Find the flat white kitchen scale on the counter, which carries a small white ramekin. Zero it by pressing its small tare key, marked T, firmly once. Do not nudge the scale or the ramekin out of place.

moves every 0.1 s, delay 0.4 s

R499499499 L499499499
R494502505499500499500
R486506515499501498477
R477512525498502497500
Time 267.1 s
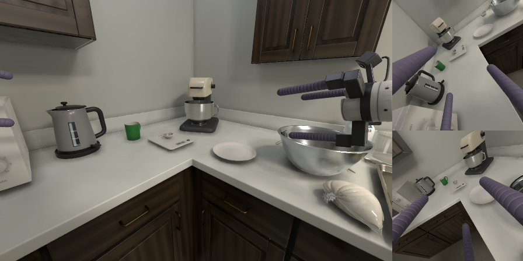C518 R559519351445522581573465559116e650568250 L400516336556529577569536437116e459502261

R470516533497503497460
R467517537496503496460
R467517538496503496460
R468518537497503496476 L499500498
R468518537497503496472
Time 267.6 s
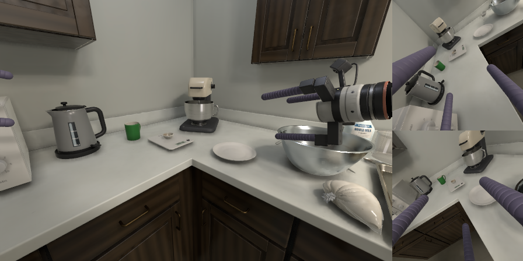C518 R552523359447527581573465559109e648563254 L400516337556529578569536437116e459502261

R469518538497503497500
R469518538497503497475
R469518538497503496500
R469518537497503496485
R470519537497503496500
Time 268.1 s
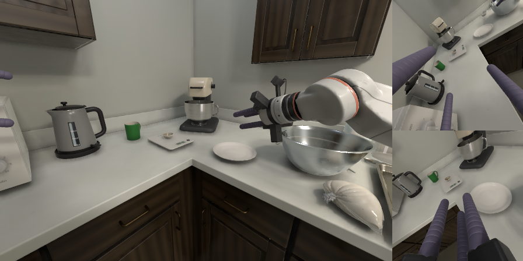C518 R534534381454537581573464558031e637547270 L400516336556529578569536437116e459502261

R471519538497503496500
R471519539497503496500
R472519539497503496500
R473520539497503497500
R473521539497503497500
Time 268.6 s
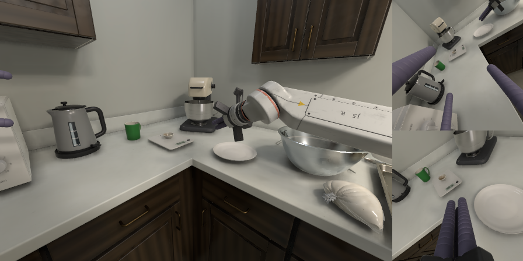C518 R518545402461546580573462557009e618536287 L400516336556529578569536437116e459502261

R475522539497503496500
R476522539497503496500
R481520535498503497500
R487517527498502498500
R494510516499501499500
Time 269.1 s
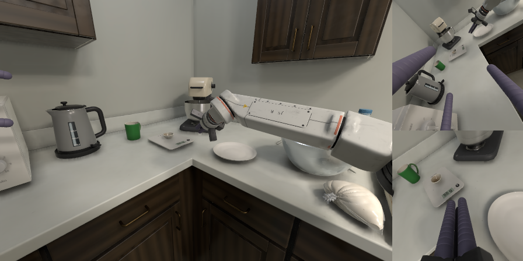C518 R502557424469554578573461556008e594535304 L400516336556529578569536437116e459502261

R499503506
hold
hold
hold
hold
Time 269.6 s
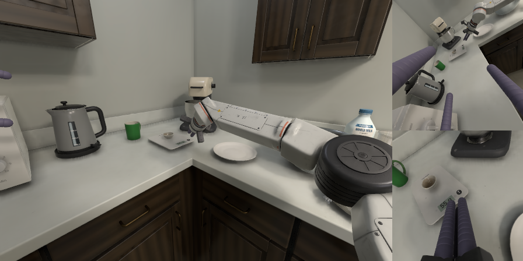C518 R494567439475559577573460555008e573541314 L400516336556529578569536437116e459501260

R501498498
R502497498
hold
hold
hold
hold
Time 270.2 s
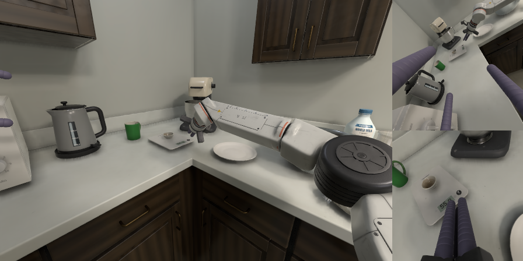C518 R494567439474559577573460555008e573542315 L400516336556529577569536437116e459501260

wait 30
R500500501
R496503512
R492507523
R491510528
R492510527
R493510523
R495512519
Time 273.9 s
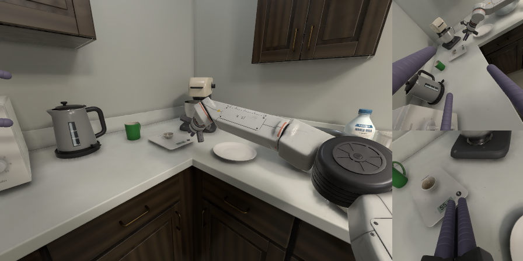C518 R493567441474559577573460555008e570543316 L400516336556529578569536437116e459501261

R497513512
R499513504
R501511499
R502508498
R502507498
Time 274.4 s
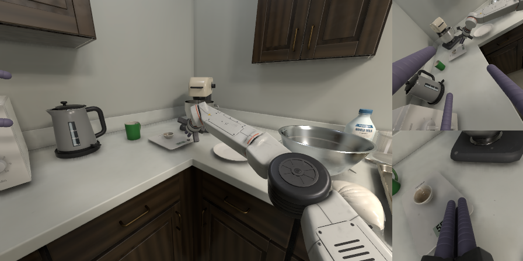C518 R489574455474559576573460556008e551555321 L400516336556529578569536437116e459501260

hold
hold
hold
hold
R502496498
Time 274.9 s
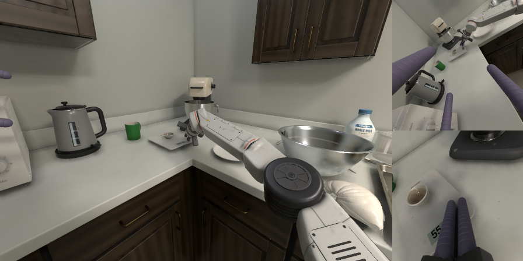C518 R488578457474558578573459555008e552557323 L400516336556529578569536437116e459501261

R502484497499500499532
R504468489
R506458479500500500540
R510462473500501500540
R510473471499500500540
R510479471499500500540
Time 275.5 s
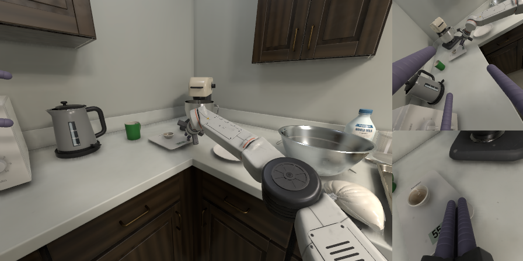C518 R489575457475559577573459555008e550557321 L400516336556529577569536437116e459501260

R510480472500500500540
R509481474500500500526
R506487484
R502495494
hold
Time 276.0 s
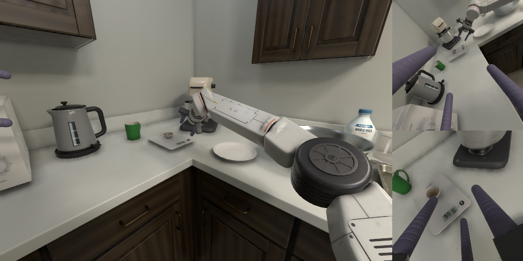C518 R493558444475559577573459554090e564542316 L400516336556529577569536437116e459501260

hold
hold
hold
hold
hold
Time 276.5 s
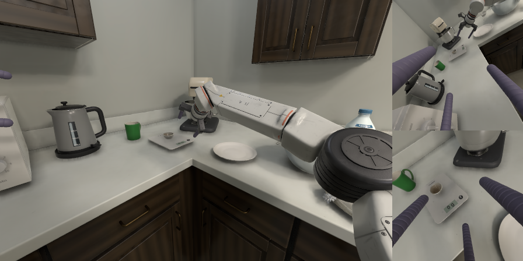C518 R495553437475559577573459554116e571537312 L400516336556529577569536437116e459501260

hold
hold
hold
hold
hold
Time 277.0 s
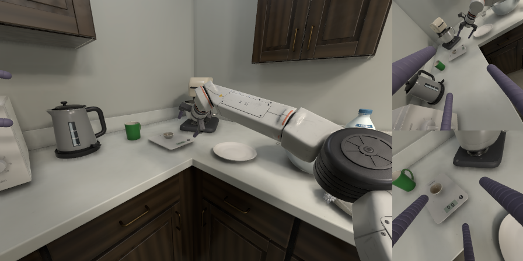C518 R495553437475559577573459555116e571537312 L400516336556529577569536437116e459501260

hold
hold
hold
hold
hold
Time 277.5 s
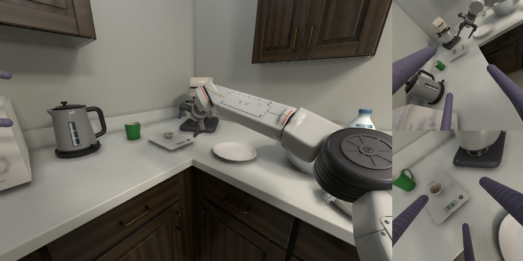C518 R495553437475559577573459555116e571537312 L400516336556529577569536437116e459501260

done
